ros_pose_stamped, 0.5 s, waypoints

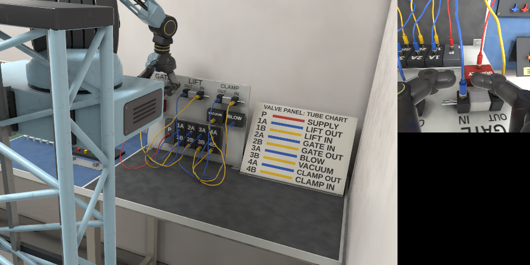R 863 235 1136, 17 9 -98, 3 99 10, 20, tips 0 -23 157, 30 122 159, 0 20 160, -30 124 157. Camera -487 -442 1528, 88 33 -34, 37 -93 6
pose: {position: {x: 0.8632, y: 0.2352, z: 1.1359}, orientation: {x: 0.021, y: 0.995, z: 0.046, w: 0.082}}
gripper: {position: 0.0201}
thumb: {thumb_x: 0.0000, thumb_y: -0.0232, thumb_z: 0.1574}
index: {index_x: 0.0303, index_y: 0.1221, index_z: 0.1594}
middle: {middle_x: 0.0000, middle_y: 0.0202, middle_z: 0.1597}
ring: {ring_x: -0.0303, ring_y: 0.1245, ring_z: 0.1570}

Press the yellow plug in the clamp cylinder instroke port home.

pose: {position: {x: 0.8236, y: 0.2307, z: 1.1769}, orientation: {x: 0.023, y: 0.992, z: 0.041, w: 0.113}}
thumb: {thumb_x: 0.0000, thumb_y: -0.0231, thumb_z: 0.1575}
index: {index_x: 0.0303, index_y: 0.1251, index_z: 0.1564}
middle: {middle_x: 0.0000, middle_y: 0.0212, middle_z: 0.1597}
ring: {ring_x: -0.0303, ring_y: 0.1247, ring_z: 0.1568}
